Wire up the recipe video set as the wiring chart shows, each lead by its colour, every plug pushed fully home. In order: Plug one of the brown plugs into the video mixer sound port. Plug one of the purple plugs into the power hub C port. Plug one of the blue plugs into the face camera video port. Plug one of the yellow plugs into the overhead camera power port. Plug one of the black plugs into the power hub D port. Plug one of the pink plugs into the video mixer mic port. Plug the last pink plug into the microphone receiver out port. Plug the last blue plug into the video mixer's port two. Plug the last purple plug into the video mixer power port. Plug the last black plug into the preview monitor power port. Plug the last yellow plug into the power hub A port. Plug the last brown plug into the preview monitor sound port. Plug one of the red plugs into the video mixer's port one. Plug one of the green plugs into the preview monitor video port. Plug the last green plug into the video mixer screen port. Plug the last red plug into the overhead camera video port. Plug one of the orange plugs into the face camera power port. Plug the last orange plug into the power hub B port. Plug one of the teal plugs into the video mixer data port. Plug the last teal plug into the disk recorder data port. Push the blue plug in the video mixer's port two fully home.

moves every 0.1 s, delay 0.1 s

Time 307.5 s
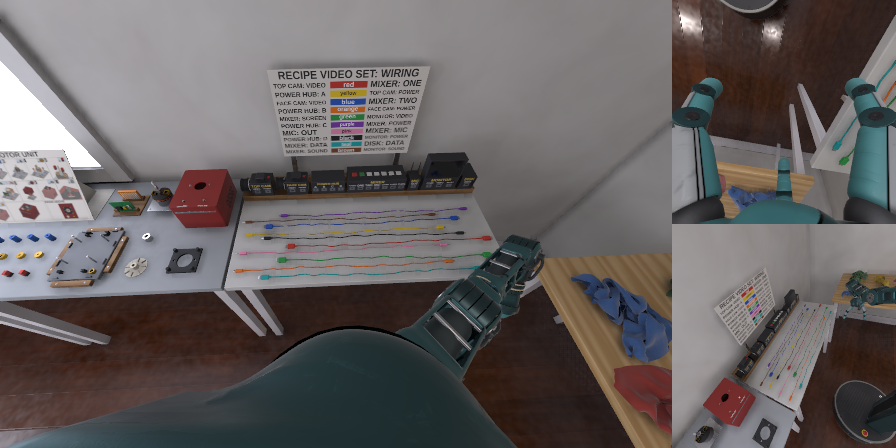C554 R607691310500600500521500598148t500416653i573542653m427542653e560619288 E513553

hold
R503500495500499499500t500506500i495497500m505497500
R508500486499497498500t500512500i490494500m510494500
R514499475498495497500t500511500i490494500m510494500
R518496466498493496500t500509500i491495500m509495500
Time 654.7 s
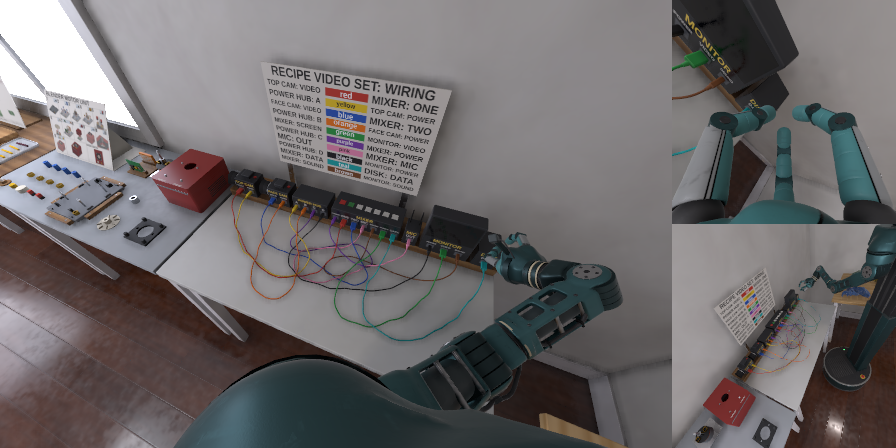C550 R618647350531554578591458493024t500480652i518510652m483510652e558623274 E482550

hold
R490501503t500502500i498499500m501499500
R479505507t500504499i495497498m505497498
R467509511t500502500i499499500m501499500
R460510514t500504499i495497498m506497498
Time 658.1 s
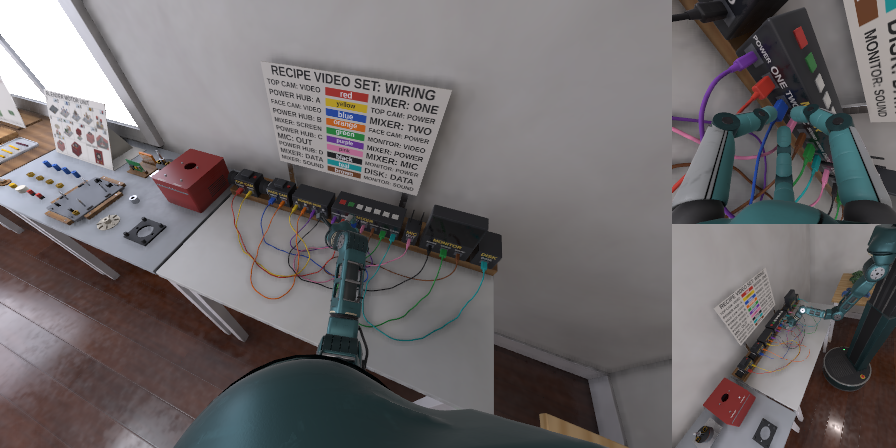C550 R515677393532553579590457492020t500482652i516509652m485509652e504647281 E482550

R500510500
hold
R500503499t500503500i498499500m502499500
R499503499t500505500i496498500m503498500
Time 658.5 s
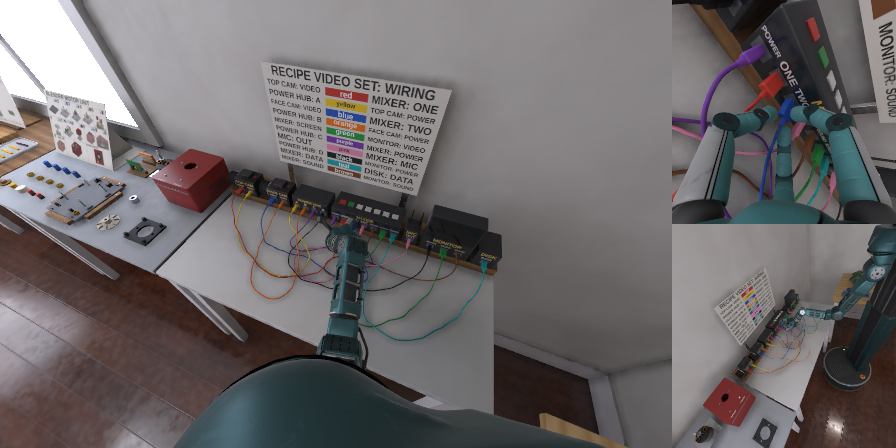C550 R515681393532553579590457492019t500482652i516509652m485508652e504647281 E482550

R499504498t500505500
Rt500503499i496498499m503498499
Rt500512494i485491491m515491491
R498499502t500520489i475486483m524486483
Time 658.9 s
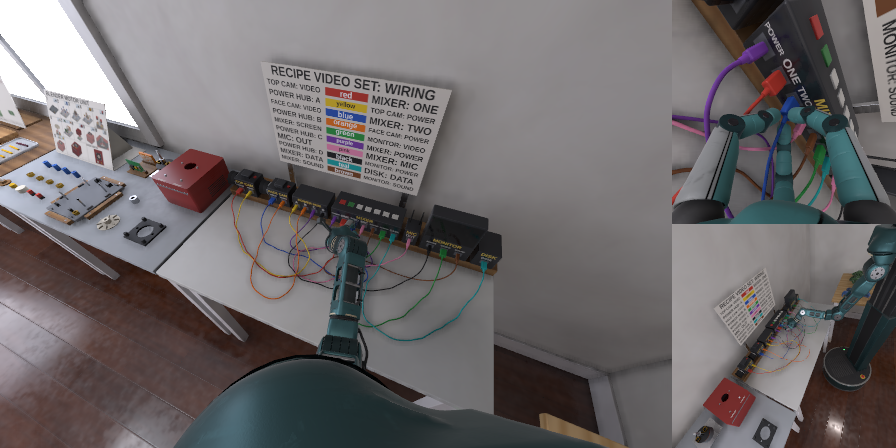C550 R515681393532553579590457492011t500487652i513507652m489507652e503647280 E482550

R497496503t500517490
R498496503t500513493i482489488m517490489
R499498503t500511494i484491490m516491490
Ri486492491m515492491
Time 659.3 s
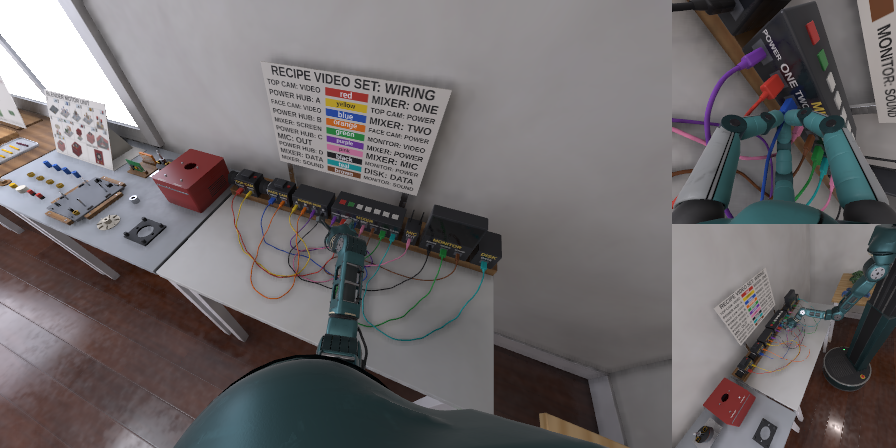C550 R514680393532553579590457492003t500490651i508505650m492505650e503647281 E482550

R500500502t500510495i487493492m514492492
Rt500509496i488493493m513493493
Rt500508496i489494493m512493493
Rt500507496i491495494m510494494
R501500503t500506497i493496496m508495495
R501500504t500505498i494497497m507496497
R502500505t500504498m506496497
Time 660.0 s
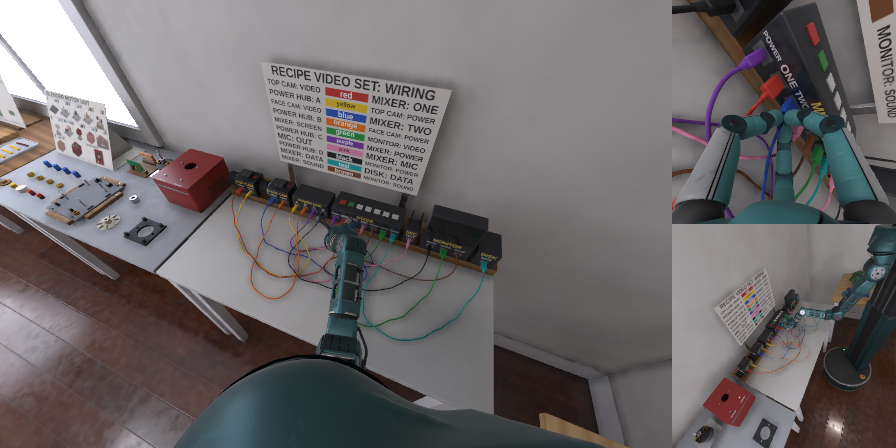C550 R514680393532553579590457492003t500490651i508505650m491505651e503647281 E482550

R502500506i495497498
R502500507t500503498i496498498m505497497
R503500508t500503499i497498499m505497498
R503500508
